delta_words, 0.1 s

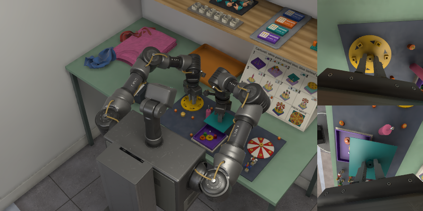R 236 1458 1336, 0 100 0, 31 0 95, 22. L 111 1539 1546, 0 100 0, 53 0 -85, 20. Base. Camera 1566, -3 71 70, 100 5 0

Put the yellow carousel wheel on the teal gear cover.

R left 27 up 2 near 25 tipaway 0 close 21 L down 1 tipaway 0 close 8 B500500500
